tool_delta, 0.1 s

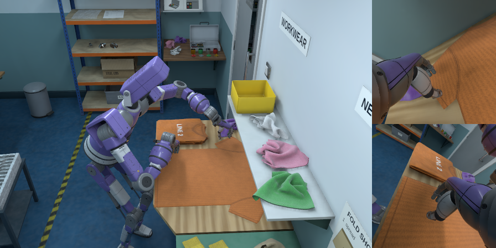R -79 1293 1584, 0 100 0, 28 0 96, 38, tips 15 20 125, 21 73 126, 4 73 125, -12 74 122. L 267 1288 1759, -1 100 0, -97 -1 -24, 49, tips 15 -15 125, 21 -79 125, 4 -79 125, -12 -80 122. Base. Camera 2141, 0 56 83, 100 -1 0

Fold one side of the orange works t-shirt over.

R520524506500500491501t500500500i500500500r500500500 L489485506501500496501t500500500i500500500m500500500r500500500 B500500500
